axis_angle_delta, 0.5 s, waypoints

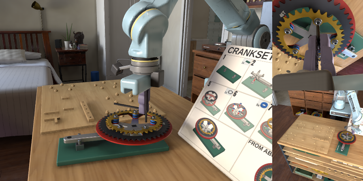R 615 232 956, -1 1 -100, 75 66 0, 4. Base. Camera 822 714 1156, -34 -89 -29, -93 35 1

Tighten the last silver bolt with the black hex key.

position: 0.1 0.1 0.0; rotation: 0.01 -0.02 1.00 12.5; gripper: 0.0
base: 0.0 0.0 0.0
